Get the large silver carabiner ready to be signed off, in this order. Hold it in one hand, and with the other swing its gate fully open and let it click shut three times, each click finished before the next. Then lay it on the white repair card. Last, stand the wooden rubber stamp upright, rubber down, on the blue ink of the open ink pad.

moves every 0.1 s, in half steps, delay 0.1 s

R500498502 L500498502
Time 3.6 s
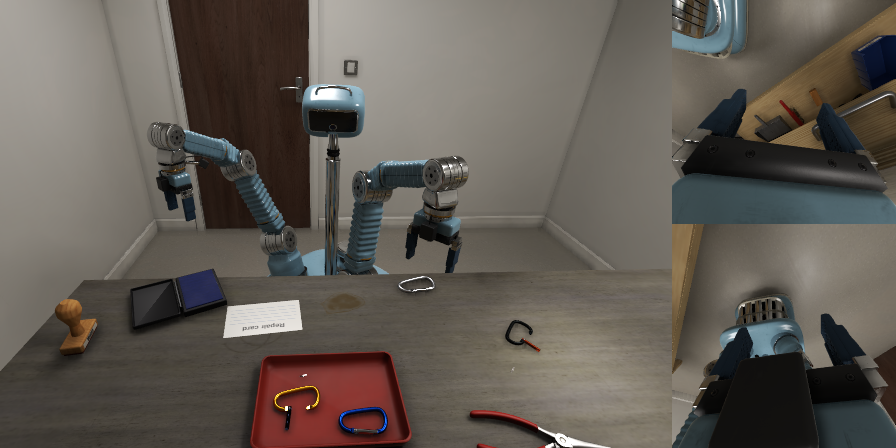C528 R386620488500600500425500566094e415602550 L559621428500600500575500434094e528596493

R500492502 L500492502
R500482502e500484500 L500482502e500484500
R502466502e500466502 L502466502e500466500
R502452502e500456500 L502452502e500456500
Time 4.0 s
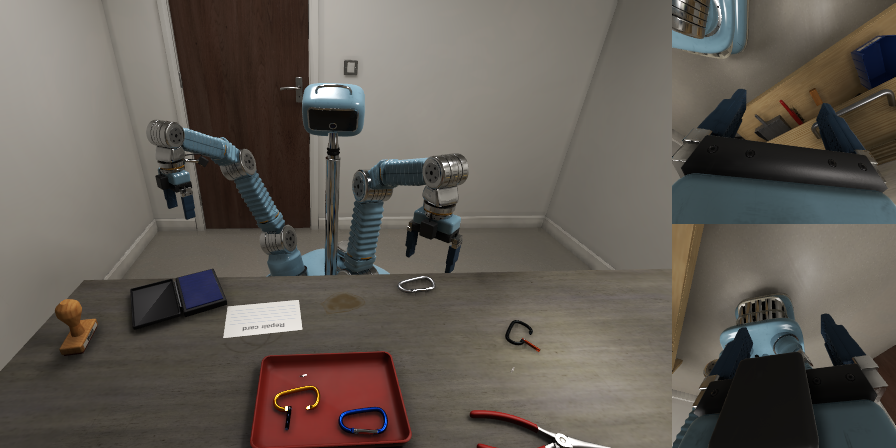C528 R386617488500600500424500566094e415599550 L559617428500600500575500434094e528593493

R500442502e500456492 L500442502e502456496
R500444500e500458492 L500446500e502456496
R500454500e500458498 L502454500e502458498
R500458502e500458502 L502458502e500458500
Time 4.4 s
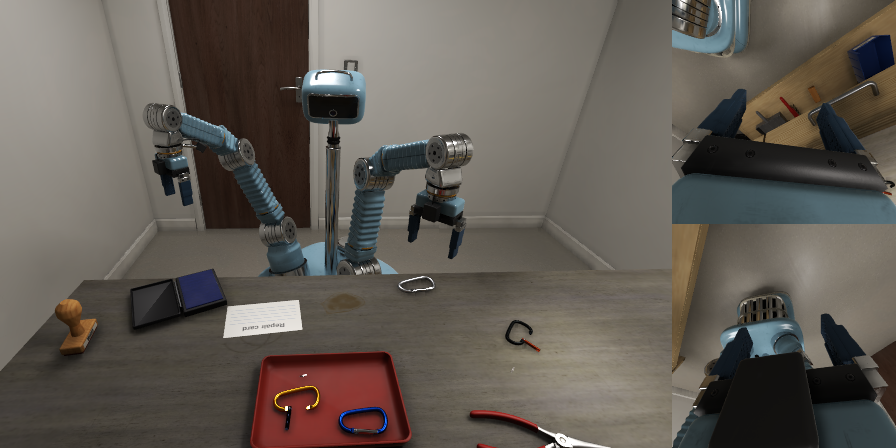C528 R386606487500600500425500566094e415589549 L559606428500600500575500434094e529584493

R502456502e500458502 L500456502e500458502
R502454502e500458502 L500456502e500458500
R500456502e500458500 L500456502e500458500
R500456502e500458500 L500456502e500458500
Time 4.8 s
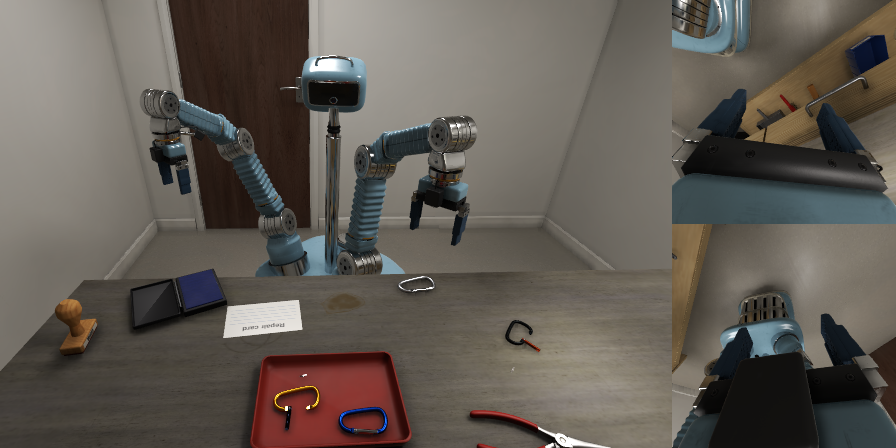C528 R386597488500600500425500566094e415580549 L559598428500600500575500434094e529575493

R500462502e500456506 L500462502e498458504
R500476502e500464510 L502476502e496464506
hold
hold
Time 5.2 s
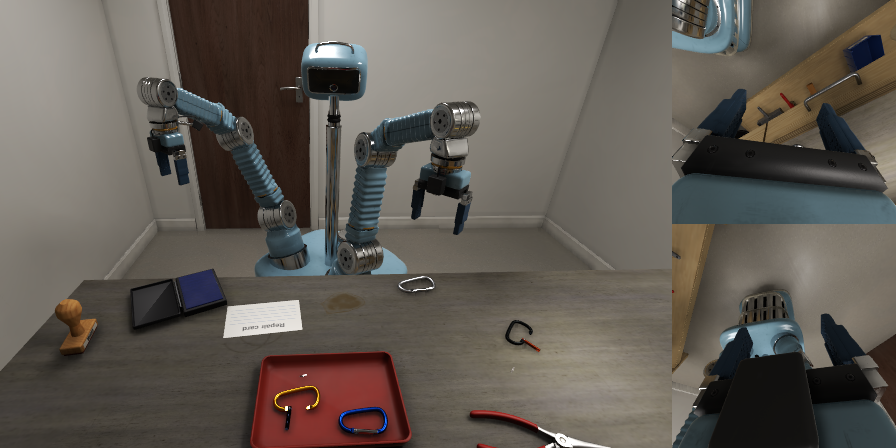C528 R386592488500600500424500566094e415573550 L559593428500600500575500434094e528568494

hold
hold
hold
L498496496498486502460
L498498490498468506460
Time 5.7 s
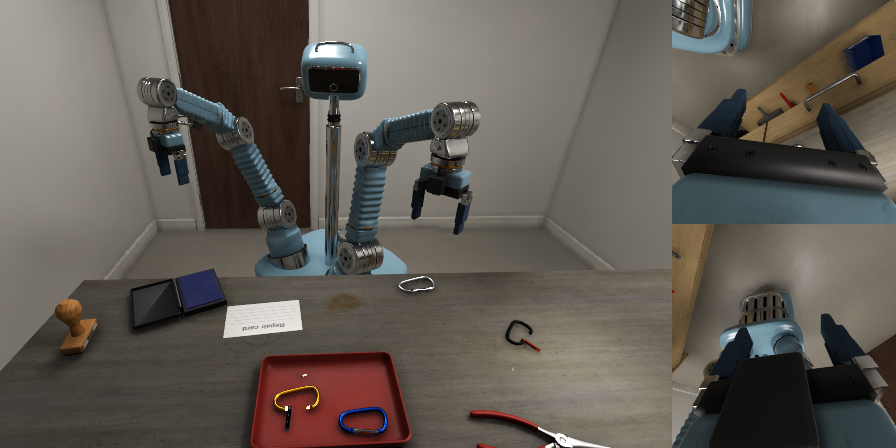C528 R386592488500600500424500566094e415574550 L559593428500600500576500435094e528568493

L495498484498450510460
L493498480498438512460
L493500478498430512460
L493500478498426514467e485500478
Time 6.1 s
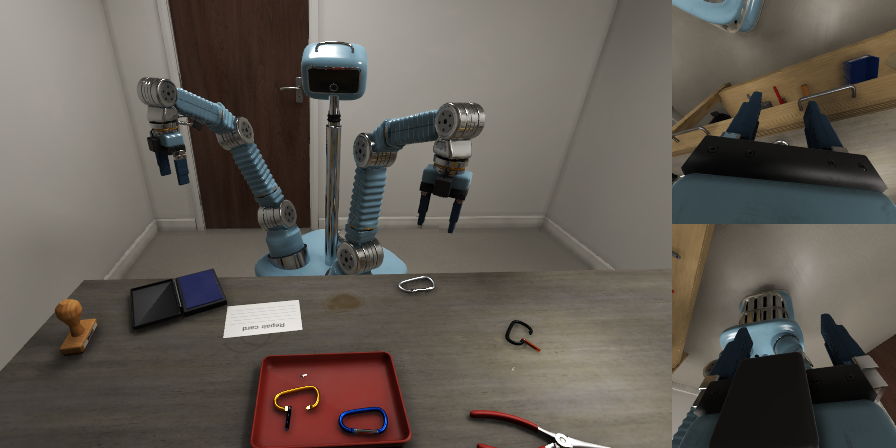C528 R386592488500600500424500566094e415574550 L557593424493600498595506468042e527568489

L493498478498426514500e485500476
L493498476501428516500e491500478
L493500476503428518500e495500478
L495500476505428518500
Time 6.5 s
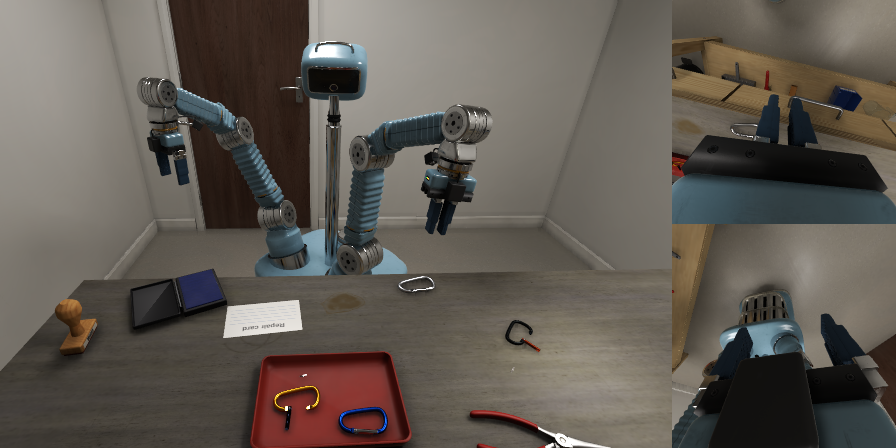C528 R386592488500600500424500566094e415574550 L556593419485599492596516521017e525568484

L493500476507428518500
L493498476507428520500
L493498478509428520500
L493498478511428522500e495502478
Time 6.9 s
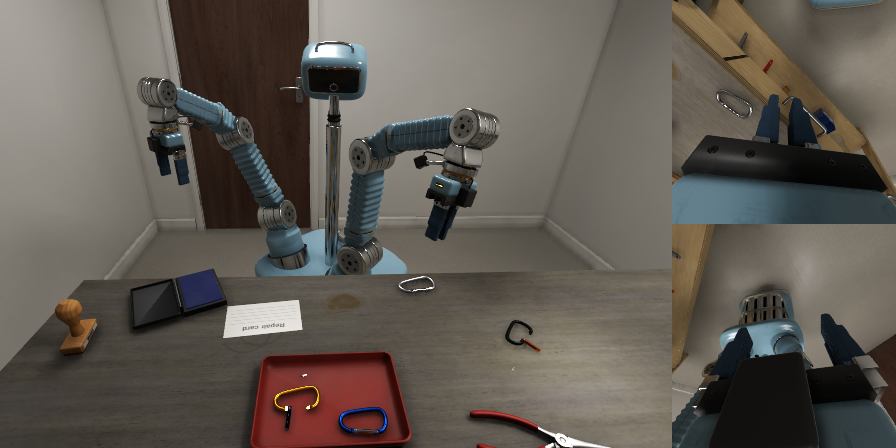C528 R386592488500600500424500566094e415574550 L554594414477597487570525567017e525568481

L493498476511430524500
L493498476513432524500
L493498478515432524500
L493498478515430524500
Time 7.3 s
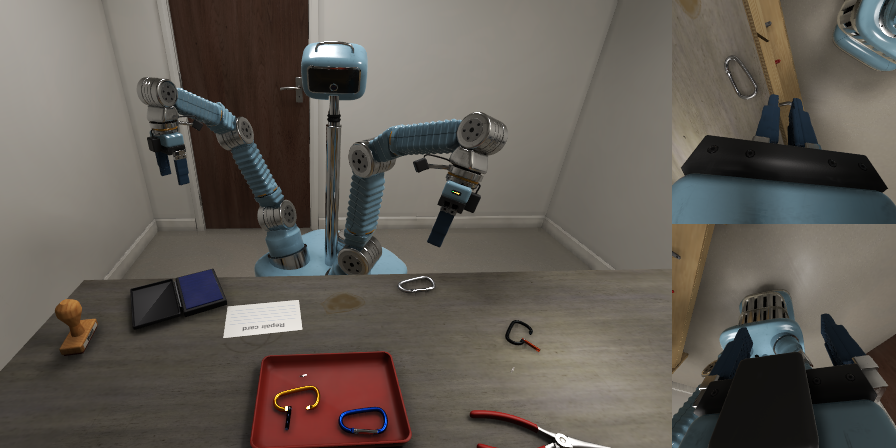C528 R386592488500600500425500566094e415574550 L553594408469594483523525594017e525569476

L493498478517432525500e510502494
L493498478519434527500e514502494
L493498478517440525500e516502497
L495498482515448522500e510502500
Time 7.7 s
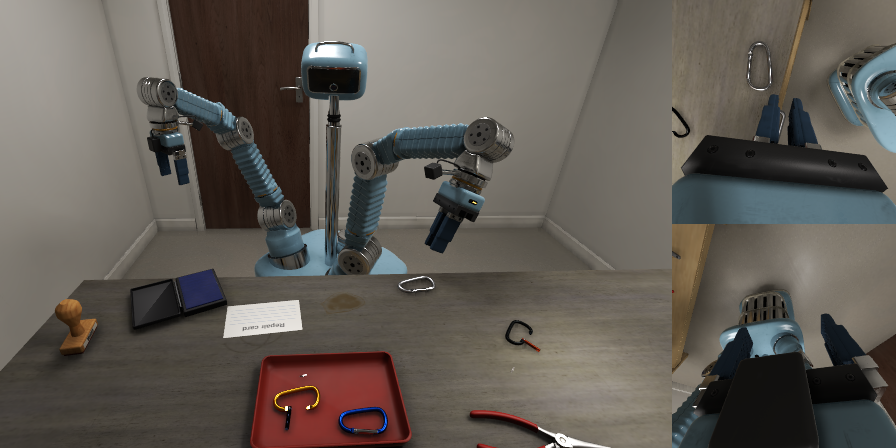C528 R386592488500600500424500566094e415574550 L551594403462590478472512595017e528569475

L496498488511460516500
L498498492508472512500
L498496496504486506500
hold
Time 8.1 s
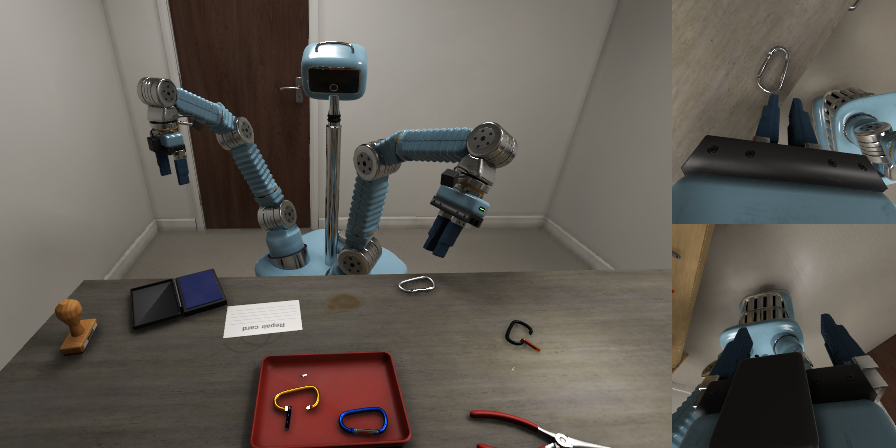C528 R386592488500600500424500566094e415574550 L550595400459587475448500585017e528569475

hold
hold
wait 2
L502494504
hold
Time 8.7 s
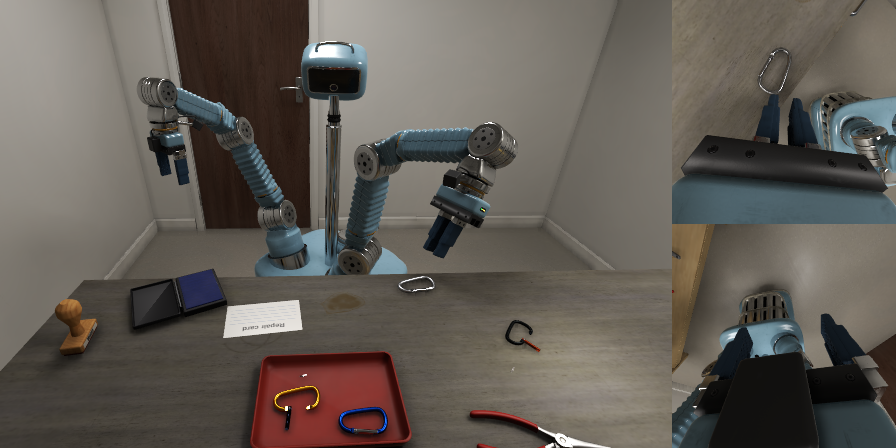C528 R386592488500600500424500566094e415574550 L551594400459587474447500585017e528569475

hold
hold
L484508493500506500500
L467518483500510500500
L457524475500514500500
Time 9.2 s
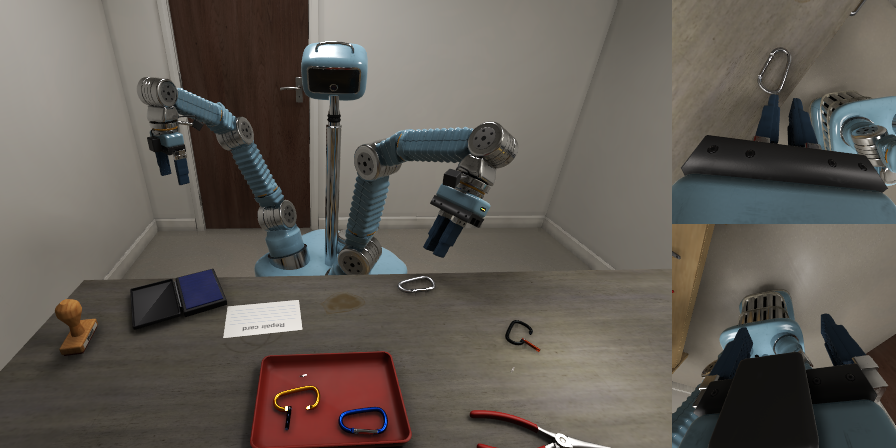C528 R386592488500600500425500566094e415574550 L548596399458587476450500586017e528569475

L457524473500514500500
L461524477500514500500
L467522481498512500500
L480518489
